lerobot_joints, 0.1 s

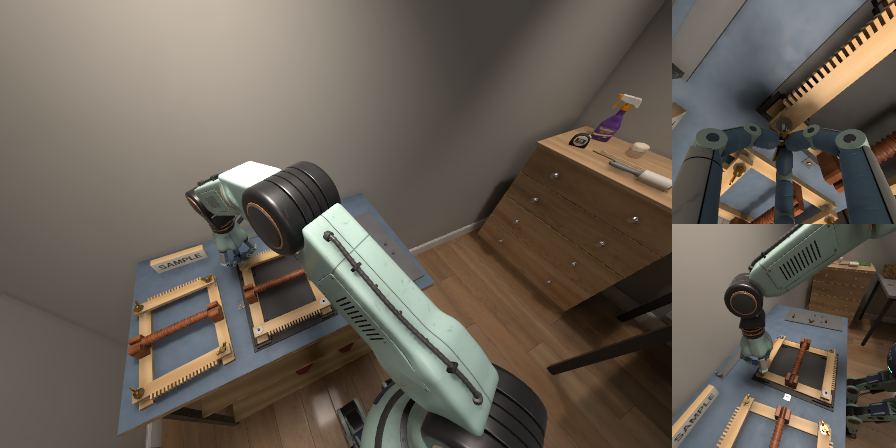R joints -26 49 67 -4 57 -169, 557 275 79, 0 0 -100, -96 -28 0, 8, tips 0 -15 133, 9 5 132, -10 6 133. Torso joints 281. Base. Camera 44 177 710, 61 -28 -74, -42 -91 0
{"j1.pos": -25.5, "j2.pos": 49.2, "j3.pos": 66.7, "j4.pos": -3.5, "j5.pos": 57.4, "j6.pos": -168.8, "grip.pos": 6, "thumb_x.pos": 0.0, "thumb_y.pos": -14.5, "thumb_z.pos": 133.1, "index_x.pos": 9.0, "index_y.pos": 5.2, "index_z.pos": 132.3, "middle_x.pos": -9.6, "middle_y.pos": 5.9, "middle_z.pos": 132.7, "t1.pos": 281.3, "forward.pos": 0.0, "left.pos": 0.0, "turn_left.pos": 0.0}

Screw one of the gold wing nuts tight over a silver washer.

{"j1.pos": -25.5, "j2.pos": 49.3, "j3.pos": 67.0, "j4.pos": -3.5, "j5.pos": 56.9, "j6.pos": -168.8, "grip.pos": 0, "thumb_x.pos": 0.0, "thumb_y.pos": -9.5, "thumb_z.pos": 130.1, "index_x.pos": 9.0, "index_y.pos": 4.2, "index_z.pos": 132.3, "middle_x.pos": -5.6, "middle_y.pos": -0.1, "middle_z.pos": 128.6, "t1.pos": 281.3, "forward.pos": 0.0, "left.pos": 0.1, "turn_left.pos": 0.0}
